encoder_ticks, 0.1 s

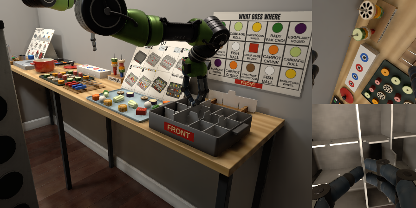R joints 34 -3 90 33 -99 74, 392 -378 102, -4 -9 -100, -27 -96 10, 0, tips 0 -7 145, 12 8 146, -12 8 146. L joints 5 30 70 -4 -108 -1, 705 293 252, 53 10 -84, -84 -5 -54, 126, tips 0 75 145, 12 -74 147, -12 -74 147. Torso joints 816. Base. Camera -344 -616 369, 83 44 -35, 47 -88 1
2439,2019,3077,2421,920,2887,0,0,-7,145,12,8,146,-12,8,146,2110,2393,2847,2008,822,2038,126,0,75,145,12,-74,147,-12,-74,147,816,0,0,2048

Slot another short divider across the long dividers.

2439,2022,3037,2418,954,2864,0,0,3,140,12,-1,142,-12,-1,143,2110,2393,2847,2008,822,2038,126,0,75,145,12,-74,147,-12,-74,147,816,0,0,2048
